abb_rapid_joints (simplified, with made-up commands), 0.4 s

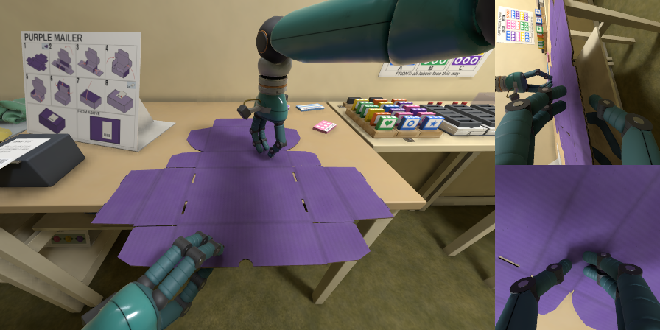R joints 79 10 -52 32 59 -82 -3, 593 -51 783, 0 0 -100, 81 58 0, 15, tips 0 -17 146, 12 15 146, -12 15 147. L joints 2 41 -55 122 -46 -31 67, 319 61 764, 78 -51 -36, -29 21 -93, 30, tips 0 24 145, 12 -23 147, -12 -23 147. Torso joints 476. Base. Head 0 38. Camera 194 0 1042, 79 0 -62, 0 -100 0
T_ROB_R: MoveAbsJ [78.9,10.2,-51.7,32.0,59.4,-82.2,-2.6], v10, fine, tool0;
T_ROB_R: g_MoveTo 14.7;
T_ROB_R: Set_thumb [0.0,-16.5,145.5];
T_ROB_R: Set_index [11.5,14.9,146.3];
T_ROB_R: Set_middle [-11.5,15.5,146.6];
T_ROB_L: MoveAbsJ [1.9,41.1,-55.4,122.1,-45.7,-31.3,66.9], v10, fine, tool0;
T_ROB_L: g_MoveTo 30.0;
T_ROB_L: Set_thumb [0.0,24.2,145.4];
T_ROB_L: Set_index [11.5,-22.8,146.7];
T_ROB_L: Set_middle [-11.5,-23.0,146.6];
Set_torso [476.5];
Set_base [0.0,0.0,0.0];
Set_head [0.0,38.1];

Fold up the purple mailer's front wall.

T_ROB_R: MoveAbsJ [79.2,8.5,-51.6,27.7,59.3,-80.2,-4.6], v50, fine, tool0;
T_ROB_R: g_MoveTo 15.3;
T_ROB_R: Set_thumb [0.0,-16.8,145.9];
T_ROB_R: Set_index [11.5,15.3,146.4];
T_ROB_R: Set_middle [-11.5,15.6,147.0];
T_ROB_L: MoveAbsJ [2.1,41.1,-55.4,122.1,-45.5,-31.3,66.9], v10, fine, tool0;
T_ROB_L: g_MoveTo 30.1;
T_ROB_L: Set_thumb [0.0,23.9,145.4];
T_ROB_L: Set_index [11.5,-23.5,146.8];
